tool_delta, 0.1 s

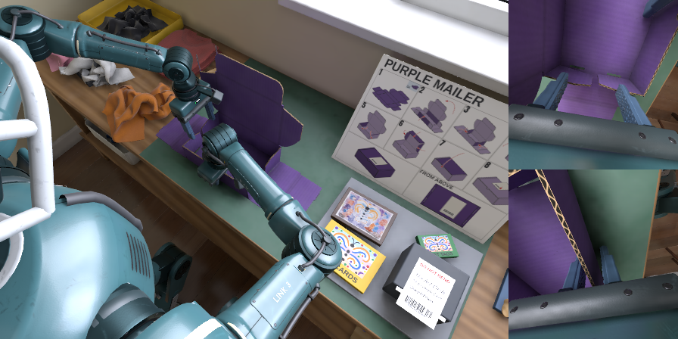R -126 737 426, -15 98 14, -62 1 -78, 22. L -176 676 562, 7 100 -3, -61 2 -80, 74. Base. Camera 1480, -3 85 52, 100 4 0

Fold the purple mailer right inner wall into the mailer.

R499498499500500500500 L497502516496500500502 B500500500
